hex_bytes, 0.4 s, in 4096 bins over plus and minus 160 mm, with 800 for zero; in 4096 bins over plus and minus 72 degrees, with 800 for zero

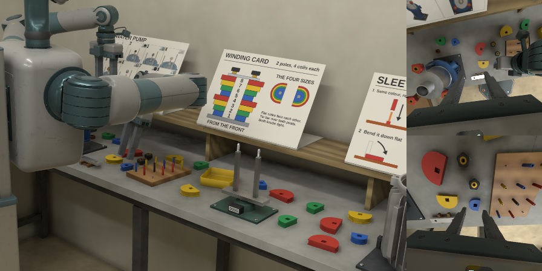R -241 649 1879, -23 96 -18, 62 0 -79, 48. L -330 446 2000, 0 100 0, 76 0 -65, 60. Base. Camera 707, 1 29 96, 100 -5 0

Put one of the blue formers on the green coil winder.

88B7E59B58008008009F0800800800800800800887800800800
